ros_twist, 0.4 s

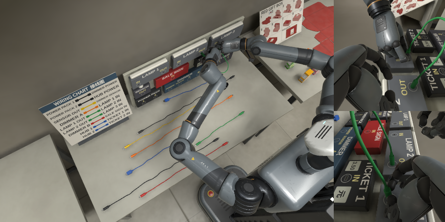R 734 -257 257, 78 -1 -63, 19 96 22, 0, tips 16 41 107, 25 63 109, 6 45 62, -14 44 55. L 691 -120 326, 76 -8 -64, -7 98 -20, 9, tips 17 -29 107, 25 -64 109, 6 -44 75, -13 -40 67. Base. Camera 185 489 1279, 35 -25 -90, -58 -81 0

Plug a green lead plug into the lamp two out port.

right_twist: {linear: {x: 0.004, y: 0.000, z: -0.001}, angular: {x: 0.00, y: 0.00, z: 0.00}}
right_gripper: {position: 0.000}
right_thumb: {thumb_x: 0.006, thumb_y: 0.017, thumb_z: -0.012}
right_index: {index_x: -0.001, index_y: -0.016, index_z: -0.010}
right_middle: {middle_x: 0.000, middle_y: 0.000, middle_z: 0.000}
right_ring: {ring_x: 0.000, ring_y: -0.003, ring_z: 0.003}
left_twist: {linear: {x: 0.000, y: 0.000, z: 0.000}, angular: {x: 0.00, y: 0.00, z: 0.00}}
left_gripper: {position: 0.009}
left_thumb: {thumb_x: 0.000, thumb_y: 0.000, thumb_z: 0.000}
left_index: {index_x: 0.000, index_y: 0.000, index_z: 0.000}
left_middle: {middle_x: 0.000, middle_y: 0.000, middle_z: 0.000}
left_ring: {ring_x: 0.000, ring_y: 0.000, ring_z: 0.000}
cmd_vel: {linear: {x: 0.000, y: 0.000}, angular: {z: 0.000}}
